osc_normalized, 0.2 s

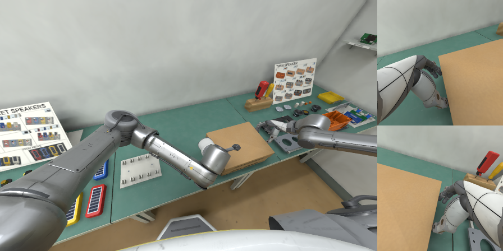R 499 -471 88, -3 33 -94, 100 3 -2, 66, tips 12 10 134, 26 92 135, 7 93 135, -11 43 71. L 445 -176 87, 10 -34 -94, -95 -32 1, 68, tips 12 -9 134, 25 -92 135, 7 -93 135, -11 -43 71. Base. Camera 132 -13 651, 67 -9 -74, -14 -99 0

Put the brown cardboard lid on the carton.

[-0.006, 0.008, -0.044, 0.005, 0.028, -0.001, -0.26, 0.000, -0.002, -0.007, 0.000, 0.006, 0.005, 0.000, 0.000, 0.000, 0.000, 0.000, 0.000, -0.005, 0.001, -0.031, 0.010, 0.024, 0.009, -0.25, 0.000, 0.000, 0.000, 0.000, 0.000, 0.000, 0.000, 0.000, 0.000, 0.000, 0.000, 0.000, 0.000, 0.000, 0.000]
